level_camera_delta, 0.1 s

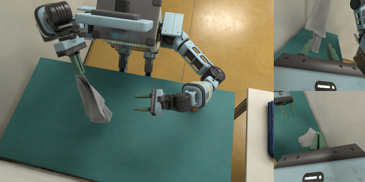R -241 696 410, 22 72 -66, -37 -56 -74, 3. L -42 936 375, -96 25 10, 11 0 99, 50. Base. Camera 2106, -4 91 42, 100 4 0

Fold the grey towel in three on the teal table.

R500500500500498500497 L498500498500501500502
